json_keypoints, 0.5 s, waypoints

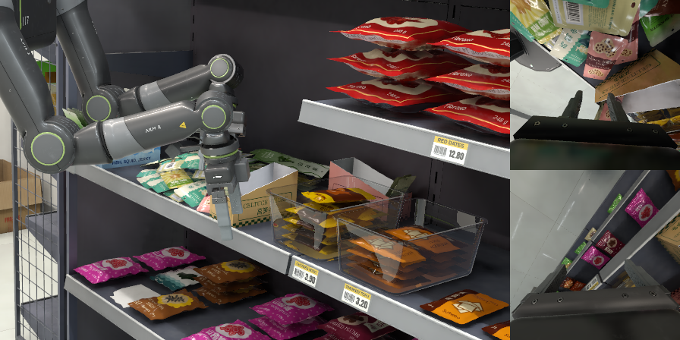R 576 -184 805, 18 10 -98, 2 99 11, 110. L 503 90 833, -2 -35 -93, 100 -4 0, 46. Camera 747 -1667 1287, -9 96 -25, 99 10 5
{"right": {"points": [554.1, -196.0, 922.2, 574.5, -248.7, 798.0, 577.4, -119.4, 811.7]}, "left": {"points": [505.2, 132.3, 945.5, 536.2, 88.2, 833.3, 470.2, 91.1, 833.3]}}

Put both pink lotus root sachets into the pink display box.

{"right": {"points": [554.1, -195.8, 910.5, 574.5, -248.5, 786.3, 577.4, -119.3, 799.9]}, "left": {"points": [505.4, 132.3, 933.9, 536.4, 88.3, 821.7, 470.4, 91.2, 821.8]}}
